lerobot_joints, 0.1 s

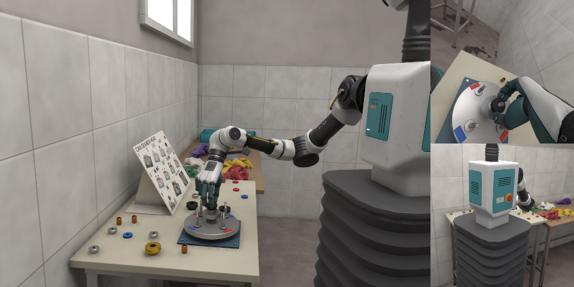R joints 5 46 107 73 -80 -43, 417 -337 962, 0 -1 -100, 54 84 -1, 33, tips 15 23 124, 24 71 126, 6 70 126, -10 40 66, -21 39 60. Torso joints 451. Base. Camera 570 702 1379, -15 -97 -20, -99 15 2
{"j1.pos": 4.9, "j2.pos": 45.9, "j3.pos": 107.3, "j4.pos": 73.2, "j5.pos": -79.8, "j6.pos": -42.7, "grip.pos": 34, "thumb_x.pos": 15.2, "thumb_y.pos": 23.1, "thumb_z.pos": 124.3, "index_x.pos": 24.1, "index_y.pos": 71.1, "index_z.pos": 125.5, "middle_x.pos": 6.4, "middle_y.pos": 70.1, "middle_z.pos": 125.5, "ring_x.pos": -10.3, "ring_y.pos": 39.9, "ring_z.pos": 66.2, "little_x.pos": -21.2, "little_y.pos": 39.2, "little_z.pos": 59.6, "t1.pos": 450.7, "forward.pos": 0.0, "left.pos": 0.0, "turn_left.pos": 0.0}

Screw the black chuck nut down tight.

{"j1.pos": 17.3, "j2.pos": 38.1, "j3.pos": 94.4, "j4.pos": 76.4, "j5.pos": -102.3, "j6.pos": -71.0, "grip.pos": 31, "thumb_x.pos": 15.2, "thumb_y.pos": 27.1, "thumb_z.pos": 124.3, "index_x.pos": 24.1, "index_y.pos": 70.1, "index_z.pos": 125.5, "middle_x.pos": 6.4, "middle_y.pos": 73.1, "middle_z.pos": 125.4, "ring_x.pos": -10.3, "ring_y.pos": 39.9, "ring_z.pos": 66.4, "little_x.pos": -20.9, "little_y.pos": 39.3, "little_z.pos": 59.8, "t1.pos": 450.7, "forward.pos": -0.1, "left.pos": -0.1, "turn_left.pos": 0.0}
